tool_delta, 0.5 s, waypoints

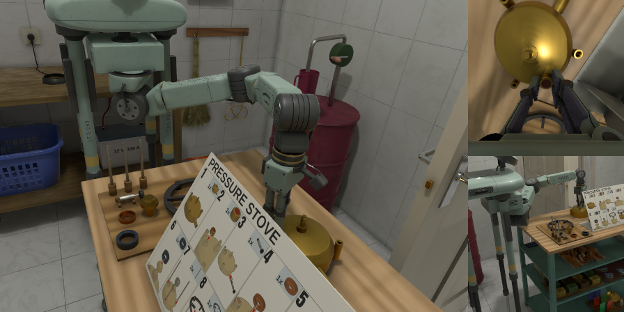R 129 460 561, 0 100 0, -60 0 -80, 22. Base. Camera 563, 4 49 87, 100 -7 0

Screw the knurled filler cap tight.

R500501500500500569478 B500500500
